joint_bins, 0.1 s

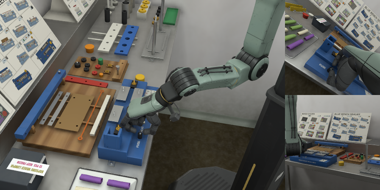R joints -87 -6 113 -27 -81 45, 176 426 58, 0 0 -100, 77 64 0, 8, tips 22 37 129, 24 76 131, 8 52 86, -13 48 76. Torso joints 798. Base. Camera -379 912 855, 57 -50 -65, -63 -77 4

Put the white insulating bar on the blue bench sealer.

128 128 130 128 126 127 19 128 128 128 128 128 128 128 128 128 128 128 128 128 128 128 128
